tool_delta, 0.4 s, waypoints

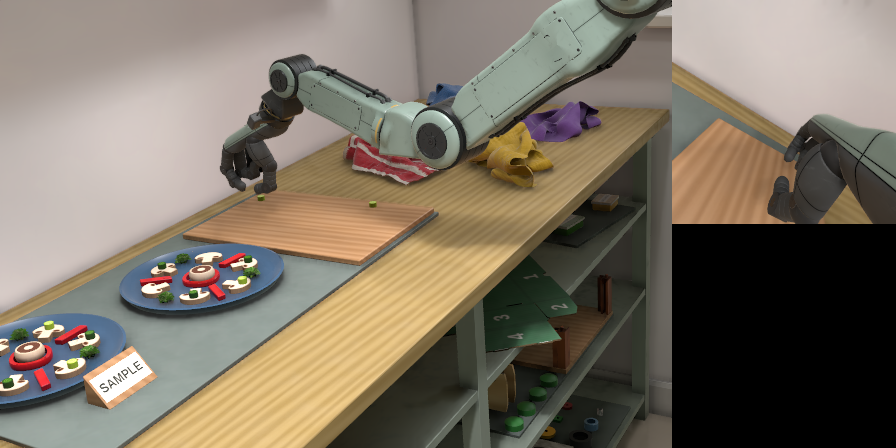R -218 571 1783, -1 100 1, -76 -1 65, 14, tips 22 33 128, 23 80 130, 8 53 89, -13 48 80. Base. Camera 627, -3 34 94, 99 10 0

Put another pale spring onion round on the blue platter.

R444534520499500500500t500500500i500499500m500500499r500500500 B500500500
